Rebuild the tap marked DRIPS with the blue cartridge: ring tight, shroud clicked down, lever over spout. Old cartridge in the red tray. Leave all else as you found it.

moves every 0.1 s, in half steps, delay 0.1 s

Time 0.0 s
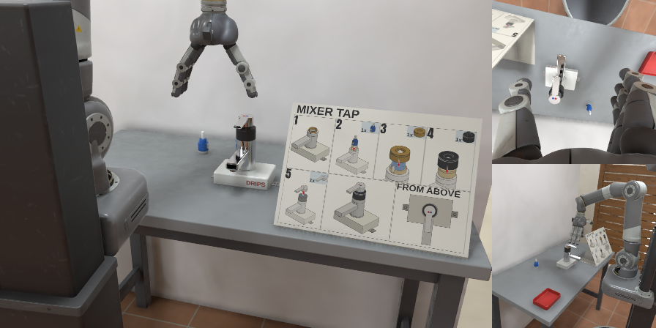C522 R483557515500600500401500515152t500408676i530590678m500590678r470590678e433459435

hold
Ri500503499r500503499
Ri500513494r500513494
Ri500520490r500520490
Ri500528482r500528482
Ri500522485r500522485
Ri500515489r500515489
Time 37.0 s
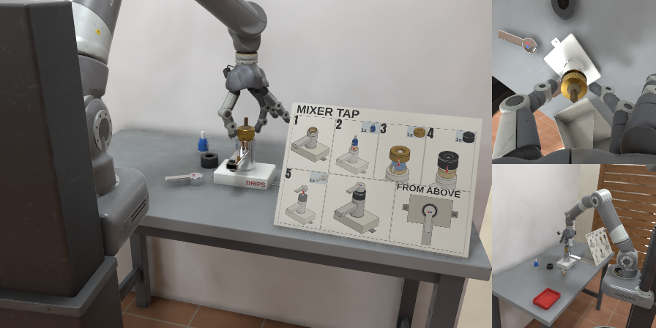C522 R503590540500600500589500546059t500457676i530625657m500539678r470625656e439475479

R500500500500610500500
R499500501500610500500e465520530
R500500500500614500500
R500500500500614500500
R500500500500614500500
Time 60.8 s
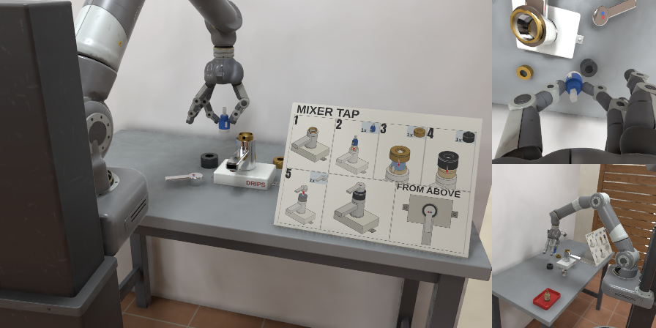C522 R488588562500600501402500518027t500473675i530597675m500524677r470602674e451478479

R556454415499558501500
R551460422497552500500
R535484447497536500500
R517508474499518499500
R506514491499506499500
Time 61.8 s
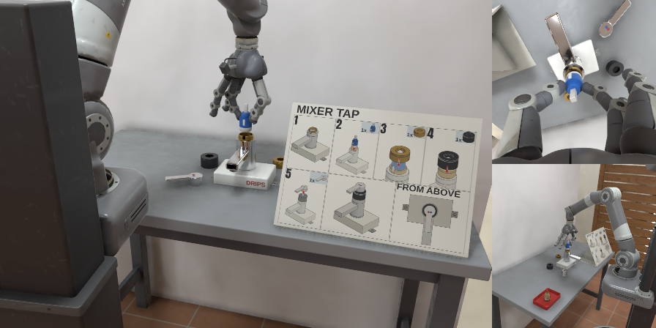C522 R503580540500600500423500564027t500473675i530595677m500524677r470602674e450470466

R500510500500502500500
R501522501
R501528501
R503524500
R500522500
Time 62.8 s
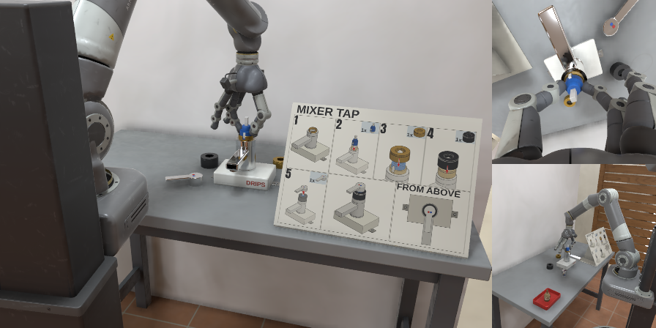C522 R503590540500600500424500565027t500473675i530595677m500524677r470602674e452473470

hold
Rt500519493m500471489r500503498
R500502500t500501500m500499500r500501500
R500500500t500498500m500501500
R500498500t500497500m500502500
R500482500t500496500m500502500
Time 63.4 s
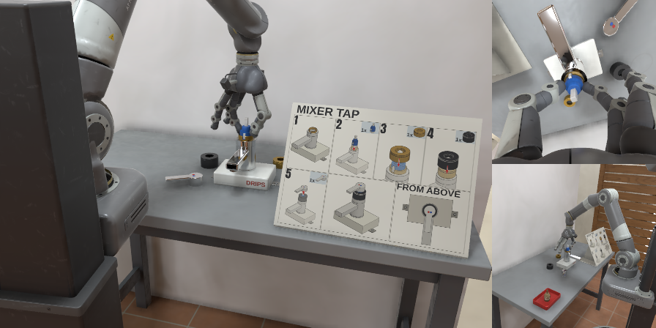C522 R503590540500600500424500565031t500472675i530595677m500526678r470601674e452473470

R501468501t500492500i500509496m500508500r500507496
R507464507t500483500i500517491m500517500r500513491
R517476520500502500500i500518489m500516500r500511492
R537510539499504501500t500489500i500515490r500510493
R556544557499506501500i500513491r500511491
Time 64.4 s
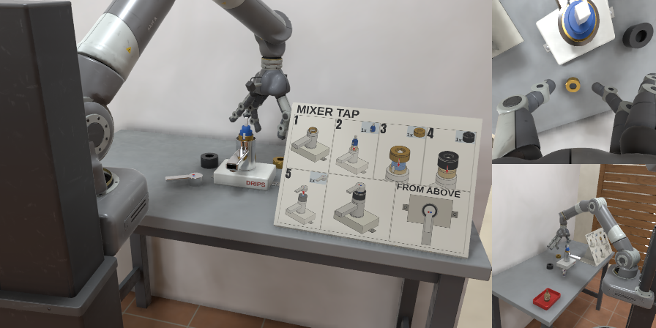C522 R522597559499600499428500570069t500453676i530622659m500545678r470622660e466492487

R537580539
R521566521i500503497r500504496
R509546508i500504496
R503522503
R500510500
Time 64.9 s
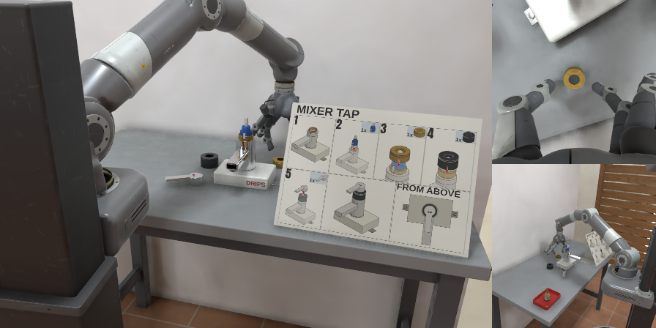C522 R531615568499600499430500571069t500452676i530622660m500545678r470621660e474509497

hold
hold
hold
R497514500
R497530500
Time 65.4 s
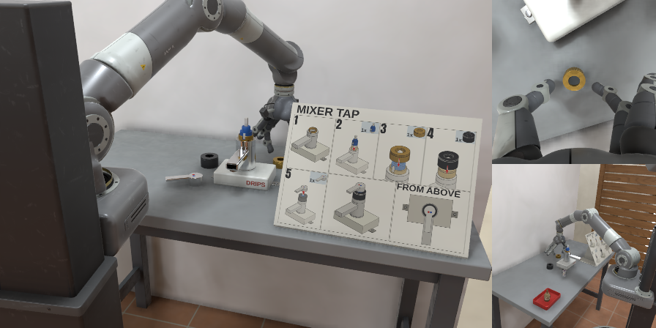C522 R531616568500600500429500571069t500452676i530622660m500545678r470621660e474509497

R499534499
R499528499
R499516499
R500508500
hold
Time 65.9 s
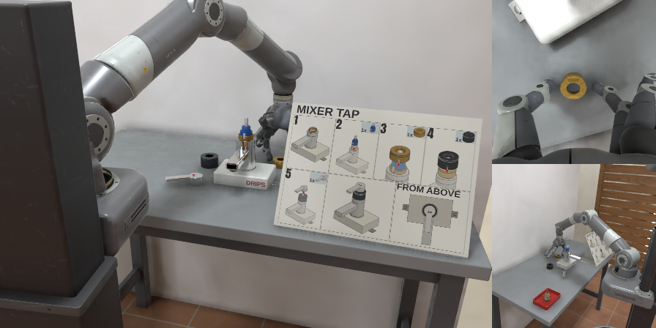C522 R530623568500600500429500571069t500452676i530622660m500545678r470621660e475512498

hold
hold
Rt500509500i500503497m500491500r500503497
Rt500512500m500488500
Rt500512500m500488500
Rt500513500m500489500r500504496
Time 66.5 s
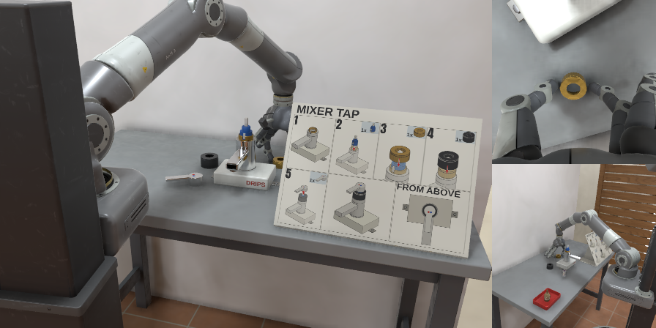C522 R530624568500600500429500571054t500460676i530621660m500537679r470620661e475512498

Rt500510497i500502498m500485496r500503497
Rt500522493i500499500m500466487r500500499
Rt500534486i500496503m500449473r500497502
Rt500536485i500494505m500447472r500495504
R500486500t500537484i500495504m500445470r500495504
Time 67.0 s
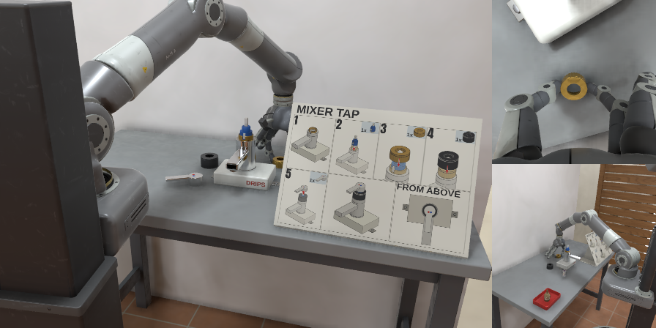C522 R530624568500600500429500571042t500466675i530615665m500531677r470614666e475512498

R500462500t500537484i500496503r500497502
R499432499i500497502r500497502
R497404497500498500500i500497502
R486390486500488500500r500497502
R470390468500474500500i500498501r500497502
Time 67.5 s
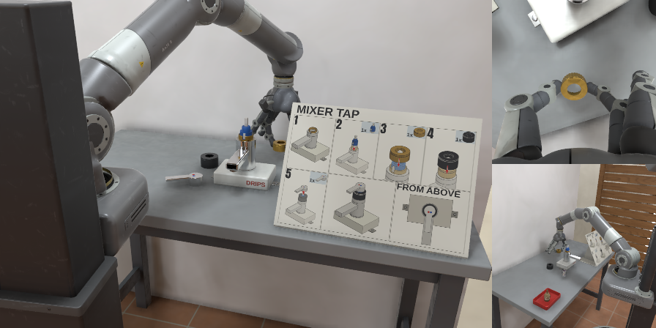C522 R530607568500600500428500569041t500467675i530609670m500531677r470609670e473506495

R454398452500460500500
R443408441499450501500i500497501e454412438
R437418436499446501500i500496502
R433422431499442501500i500495503
R431428430497440500500i500493503
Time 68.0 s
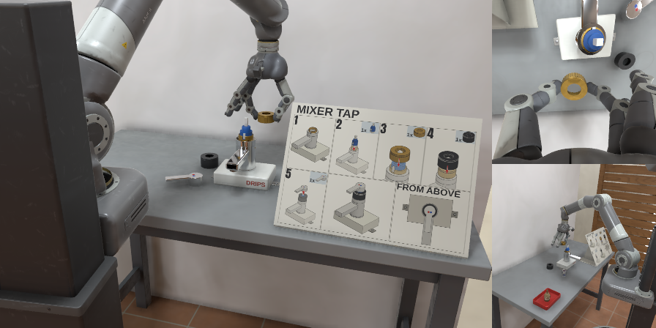C522 R516582553500600501406500534041t500467675i530605672m500531677r470606671e462482479

R431434430497442500500
R446462447499454501500
R473504473497476503500i500496502
R493528493497492503500
R499522501
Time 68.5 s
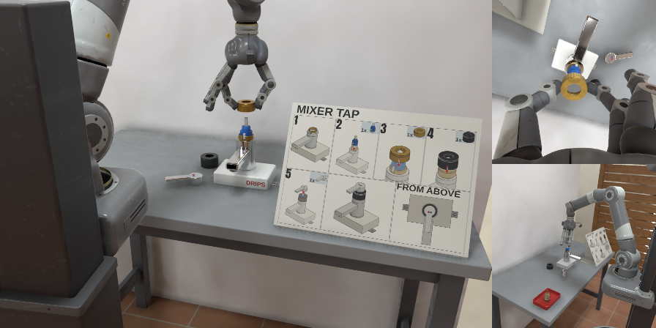C522 R503573540500600501400500495041t500467675i530597675m500531677r470606671e452469462

R499506499
hold
hold
hold
hold
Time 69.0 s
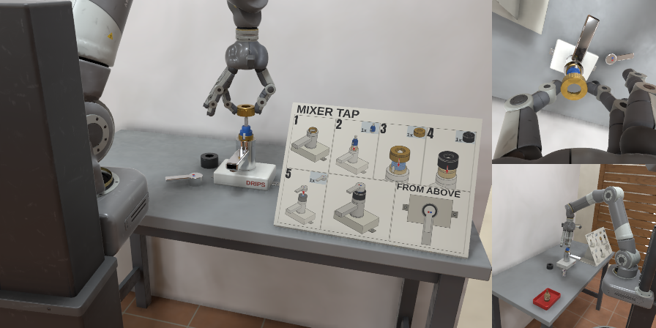C522 R503575540500600500400500495041t500467675i530595676m500531677r470606671e453469462

R501518499
R503538497
R501550499
R500548500
R499538499
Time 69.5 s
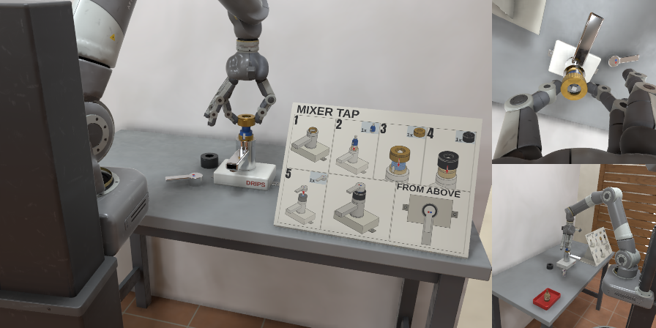C522 R503583540500600500400500495041t500467675i530595676m500531677r470606671e454471464

R499528499
R500522500
R500518500
R500510500
hold
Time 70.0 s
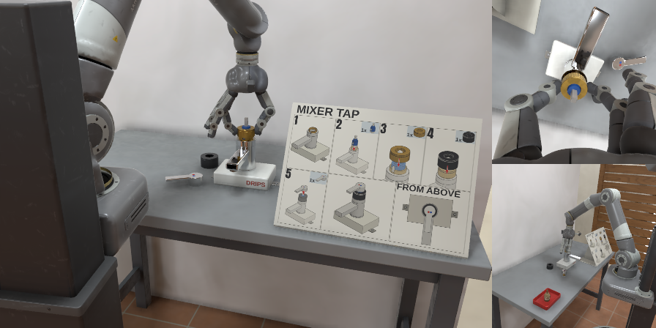C522 R503590540500600500400500495041t500467675i530595676m500531677r470606671e456472467

R500502500
hold
R500502500499502499500
R499502501499516499500
R497502503500534500500
R497502503500564500500
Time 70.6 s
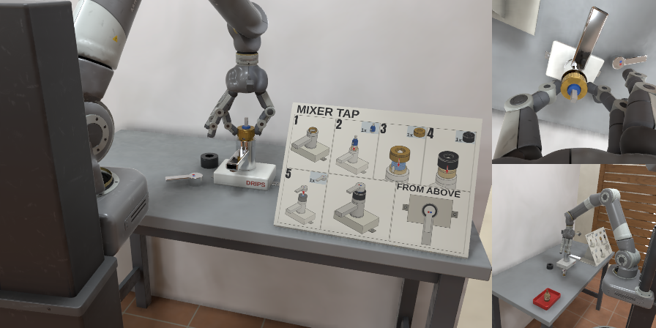C522 R503590540500600500400500500041t500467675i530595676m500531677r470606671e456473467

R499502501500590500500
R499502501500602500500
R499502501499604499500
R499502501499602499500
R499502501500602500500
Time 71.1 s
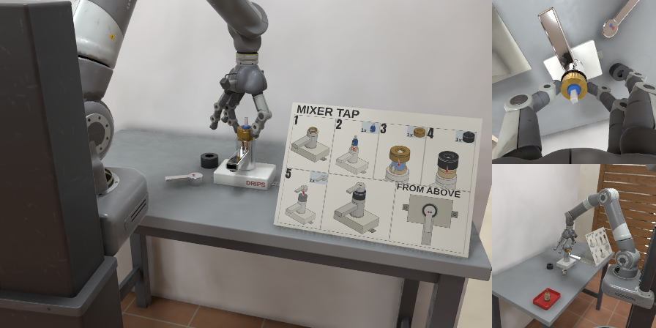C522 R503590540500600500431500572041t500467675i530595676m500531677r470606671e452473470

R499502501500602500500
R500502503499602499500
R500502503499602499500
R499502501500602500500
R500502500500602500500e475506520
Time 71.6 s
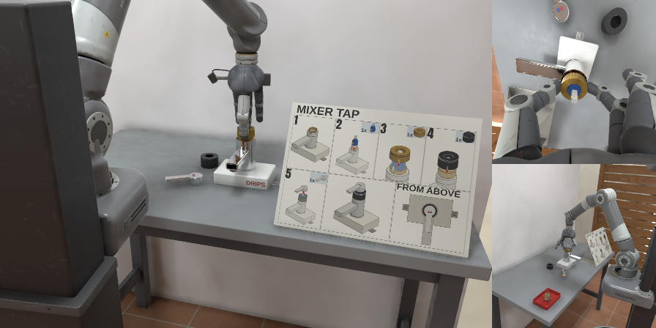C522 R503590540500600500521500598041t500467675i530595676m500531677r470606671e447473473

R500502500500602500500
R500502500500602500500
R500502500499602501500
R500502500499602501500
R500502500500602500500
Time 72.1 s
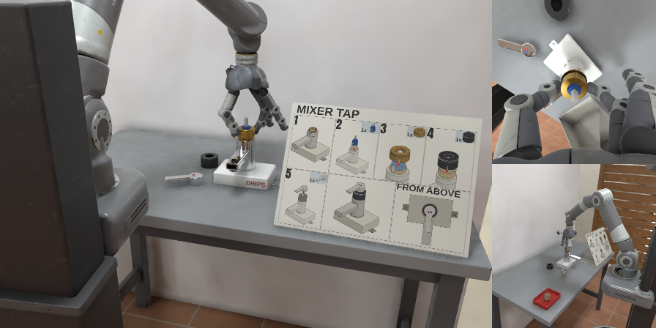C522 R503590540500600500593500537041t500467675i530595676m500531677r470606671e440475478

R500502500500602500500
R500502500499602501500
R499502499499602501500
R497502500500602500500e465522530
R497502500500602500500
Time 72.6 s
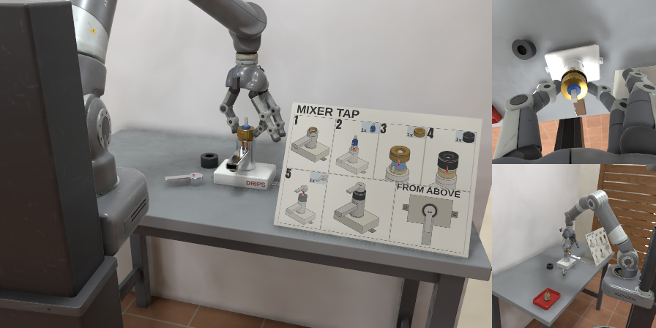C522 R503590540500600500583500444041t500467675i530595676m500531677r470606671e433478484

R497502500500602500500
R497502500501602501500
R497502500501602501500
R497502500500602500500
R497502500500602500500
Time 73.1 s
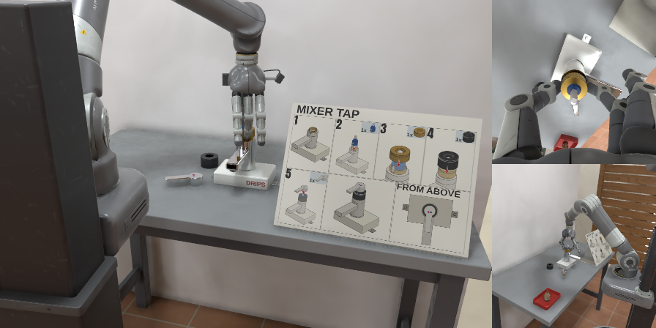C522 R503590540500600500500500400041t500467675i530595676m500531677r470606671e424485492

R497502500501602501500
R497502500501594501500
R499502501500558500500
R497502503500520500500
hold
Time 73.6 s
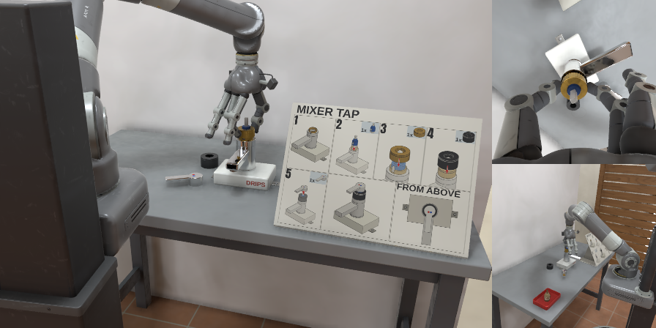C522 R503590540500600500426500433041t500467675i530595676m500531677r470606671e416495500

hold
R499502501500502500500t500519494m500469489
R499500501t500499500m500499500
R497498503500498500500t500498500m500501500
R499498501500486500500t500498500m500502500
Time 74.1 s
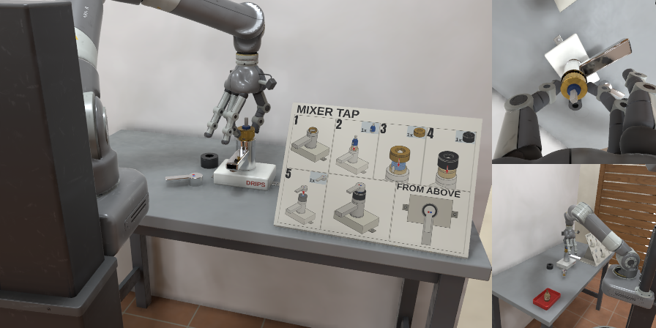C522 R503590540500600499424500436043t500466675i530595676m500532678r470606671e416495501

R499500501500448500500t500497500m500503500
R500500500501410501500t500494500i500508496m500506500r500505496
R501498499501392501500t500493500i500517491m500507500r500510493
R501498499501390499500t500495500i500519489m500505500r500514489
R500500500501390499500i500516489m500502500r500512491
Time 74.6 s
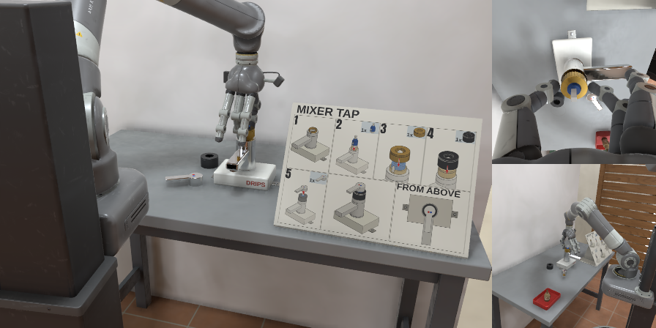C522 R503590540499600500472500404055t500460675i530602673m500538678r470610669e421488495

R497500500500390500500i500513490r500506495
R500498500500392500500t500500501i500511491r500508493
R500498500500392500500r500505495
R500500500500390500500
R500500500500390500500
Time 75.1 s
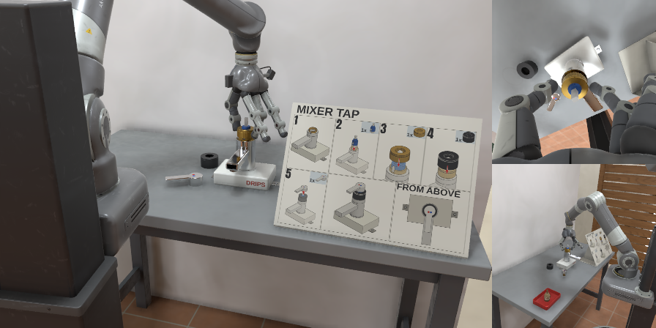C522 R503590540500600500569500428059t500458676i530623659m500540678r470623659e431479485

R500500500500392500500i500501499
R500500500500392500500
R500500497499392501500r500501500
R501498499499392501500
R500500500500392500500
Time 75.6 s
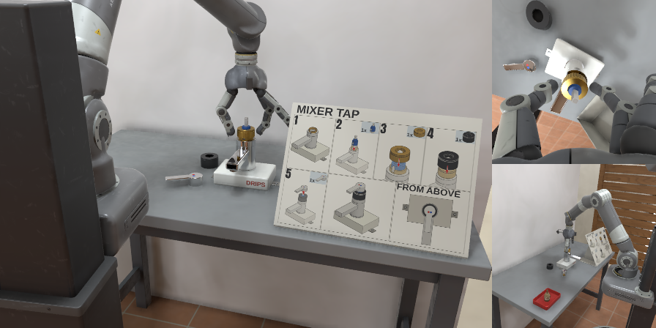C522 R503590540500600500597500525059t500458676i530624657m500540678r470624657e440475479

R500500500501392501500
R499500499500394500500
R500500500500394500500
R500500500500396500500
R500500500500398500500
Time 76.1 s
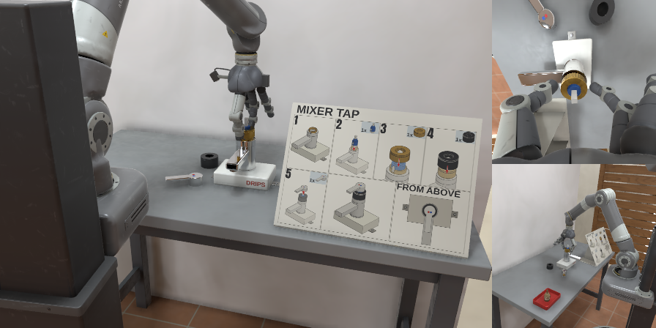C522 R502590540500600500528500596059t500458676i530624657m500540678r470625657e446473474

R500500500500396500500
R500500500500396500500e514498491
R500500500500396500500
R500500500499398501500
R501500499500426500500
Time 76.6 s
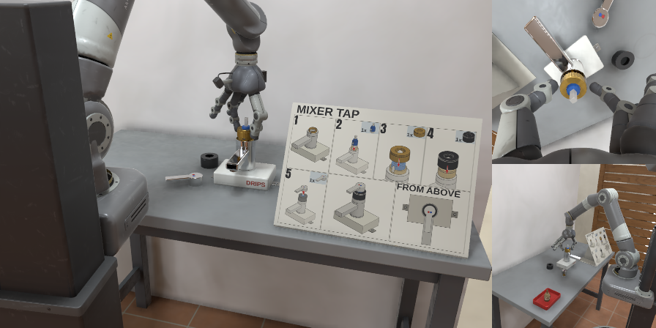C522 R502590540500600500435500576059t500458676i530624657m500540678r470625657e451473470

R500500500500466500500
hold
hold
Rt500501500
R501500499500504500500t500510500m500491500
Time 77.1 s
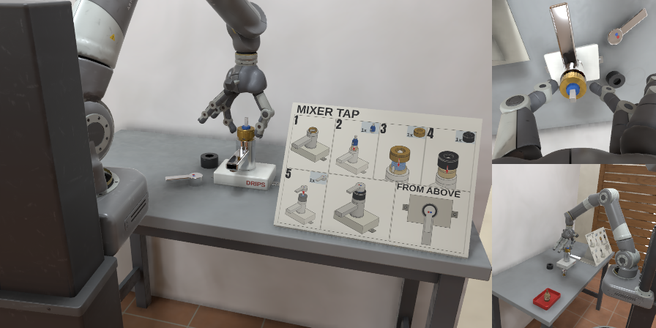C522 R502590540500600500413500549059t500458676i530624657m500540678r470625657e453473469

R500500500500506500500t500512500m500488500
R500500500500506500500m500489500
R500500500500508500500t500509498i500498502m500488497r500498502
R499500501500520500500t500522492i500494505m500468487r500495504
R499502501500536500500t500535485i500493506m500450474r500493506
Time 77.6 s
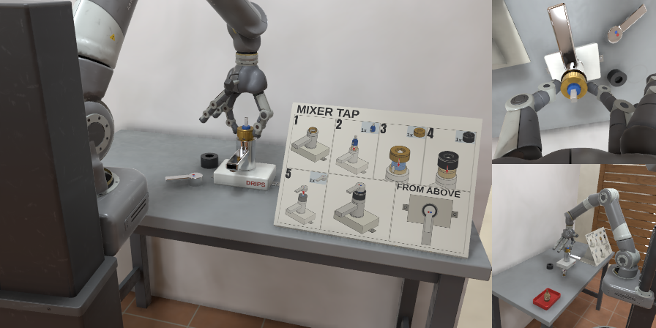C522 R503590540500600500415500553045t500465677i530624657m500533678r470625657e453473469

R499502501500566500500t500536484i500492506m500450473r500493506
R497500500500592500500t500539483i500492506m500447472r500492506
R499500501500604500500i500492506m500446471r500492506
R499500501500606500500i500492505r500492506
R499500501500606500500i500492505r500492505
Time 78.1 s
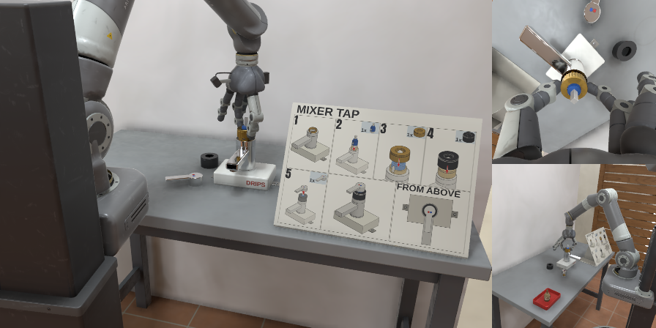C522 R503590540500600500468500595041t500467675i530613666m500531677r470614666e450473472

R499500501500606500500i500492505r500492505
R499500501500606500500i500492505r500496502
R499500501500606500500i500492505r500495503
R499500501500604500500i500492504r500495503
R499500501500606500500e469508520
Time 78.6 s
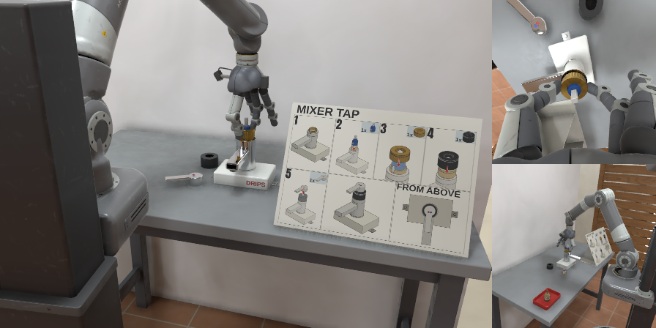C522 R503590540500600500563500577041t500467675i530602673m500531677r470605672e444474476

R499500501500606500500
R499500501500606500500i500497501
R499500501500606500500
R499500501500604500500
R499500501500606500500
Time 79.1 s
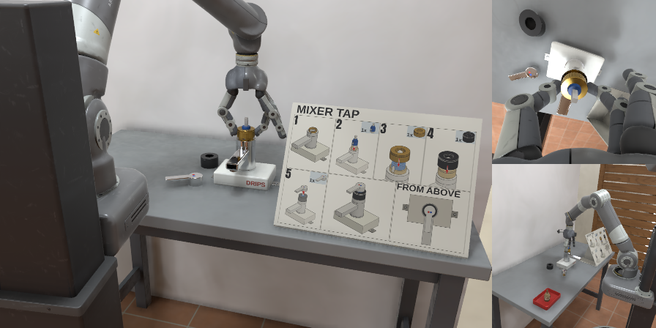C522 R503590540500600500599500487041t500467675i530595676m500531677r470600674e437476481

R499500501500606500500
R499500501500606500500
R499500501500606500500
R500500500500606500500
R500500500500604500500e462532536
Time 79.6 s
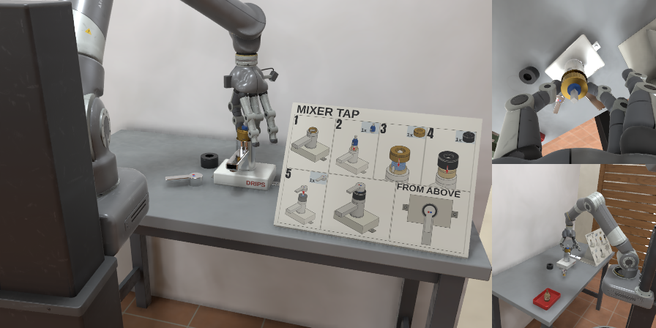C522 R503590540500600500542500409041t500467675i530594676m500532677r470600674e428481488

R500500500500604500500
R500500500500606500500
R500500500500606500500
R500500500500598500500
R499498501500560500500
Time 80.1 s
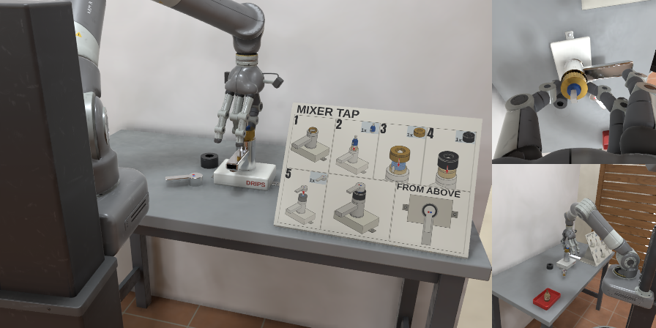C522 R503590540500600500445500416041t500467675i530594676m500531677r470600674e419491498

hold
hold
hold
R499498499500502500500t500520494m500470490
R499498499500504500500t500499500m500499500
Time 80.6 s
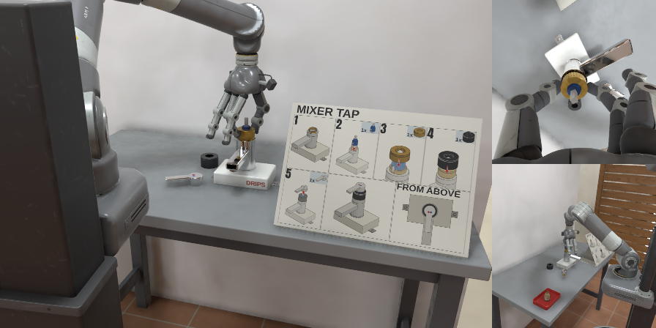C522 R503590540500600500425500434041t500467675i530594676m500531677r470600674e416495501

R497498500500498500500t500499500m500501500
R499498501500486500500t500498500m500502500
R500498500500448500500t500498500m500503500
R501500499500410500500t500494500i500509496m500506500r500507496
R501500499500392500500t500493500i500517491m500507500r500514491
